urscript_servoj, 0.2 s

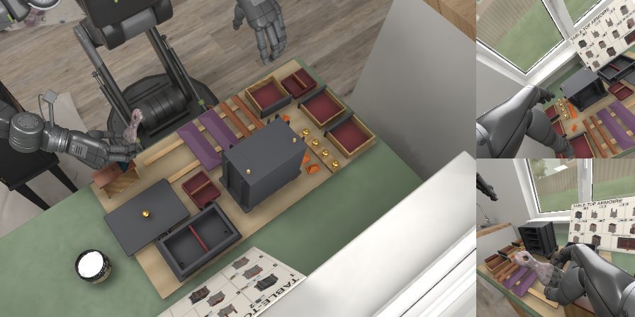R joints 38 89 -51 118 144 -22 -16, 413 -253 947, -1 76 -65, 97 16 18, 44, tips 15 16 124, 24 76 125, 6 75 125, -10 42 56, -22 41 51. L joints 101 26 -59 105 67 -111 66, 476 84 1147, 0 0 -100, -100 0 0, 96, tips 15 12 123, 21 -106 124, 4 -106 125, -13 -107 122, -28 -104 102. Torso joints 258. Base. Camera 967 -324 1887, -34 26 -90, 59 81 1
servoj([0.6570, 1.5617, -0.8908, 2.0511, 2.5202, -0.3857, -0.2833]) # right
rq_move(138) # right
set_thumb([0.015, 0.016, 0.124]) # right
set_index([0.024, 0.076, 0.125]) # right
set_middle([0.006, 0.075, 0.125]) # right
set_ring([-0.010, 0.042, 0.056]) # right
set_little([-0.022, 0.041, 0.051]) # right
servoj([1.7613, 0.4618, -1.0228, 1.8285, 1.1640, -1.9445, 1.1585]) # left
rq_move(0) # left
set_thumb([0.015, 0.012, 0.123]) # left
set_index([0.021, -0.106, 0.124]) # left
set_middle([0.004, -0.106, 0.125]) # left
set_ring([-0.013, -0.107, 0.122]) # left
set_little([-0.028, -0.104, 0.102]) # left
set_torso([0.258])
set_base([0.000, 0.000, 0.0000])

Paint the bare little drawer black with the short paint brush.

servoj([0.6709, 1.5274, -0.8946, 2.0930, 2.3574, -0.3454, -0.1225]) # right
rq_move(176) # right
set_thumb([0.016, 0.031, 0.122]) # right
set_index([0.023, 0.068, 0.124]) # right
set_middle([0.006, 0.068, 0.124]) # right
set_ring([-0.011, 0.043, 0.056]) # right
set_little([-0.021, 0.041, 0.051]) # right
set_base([0.000, 0.000, -0.0002])
